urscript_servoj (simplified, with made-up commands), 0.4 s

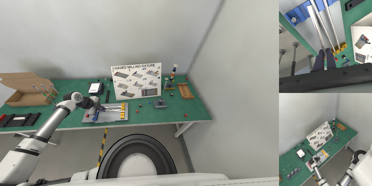R joints -103 84 98 113 77 70 -84, 595 234 115, 19 -40 -90, 95 -15 27, 8. Torso joints 675. Base. Head -3 50. Camera 247 -4 702, 64 -3 -77, -5 -100 0
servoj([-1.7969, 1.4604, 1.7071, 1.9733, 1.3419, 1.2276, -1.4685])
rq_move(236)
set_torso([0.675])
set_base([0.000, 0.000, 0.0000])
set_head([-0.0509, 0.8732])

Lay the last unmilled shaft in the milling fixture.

servoj([-1.8372, 1.3997, 1.7567, 1.9031, 1.4262, 1.1391, -1.5258])
rq_move(255)
